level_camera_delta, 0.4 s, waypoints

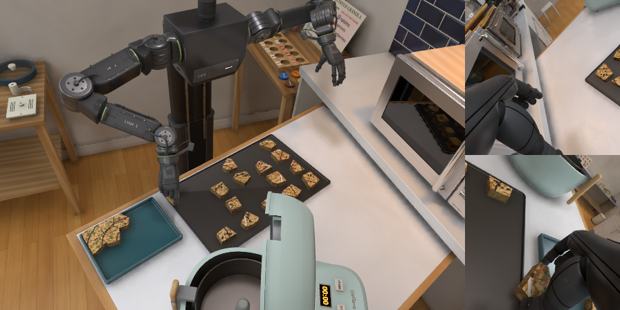R -143 927 728, 0 100 0, 16 0 -99, 31, tips 13 8 105, 12 66 105, 5 37 54, -8 35 48, -18 35 44. L 375 694 1110, -1 100 -1, -53 0 85, 81, tips 13 10 103, 18 -89 104, 3 -90 105, -11 -90 102, -24 -88 86. Base. Camera 991, 3 71 71, 100 -5 0

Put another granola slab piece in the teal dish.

R401506407500543500485t500508499i501493499m500500500r500500500l500500500 L500500500 B500500500
